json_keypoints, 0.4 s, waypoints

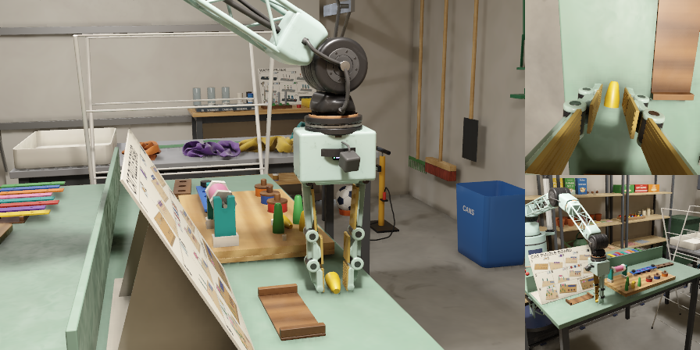R 1078 32 27, 0 0 -100, -99 11 0, 36. Base. Camera 793 -897 396, 18 96 -20, 98 -18 -2
{"arm": {"points": [1077.9, 32.5, 146.7, 1105.9, 29.0, 26.8, 1050.5, 35.0, 26.6]}, "base": [0.0, 0.0, 0.000]}

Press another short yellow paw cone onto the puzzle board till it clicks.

{"arm": {"points": [1077.1, 20.7, 149.2, 1106.3, 27.1, 29.7, 1050.9, 33.1, 29.5]}, "base": [0.0, 0.1, 0.000]}
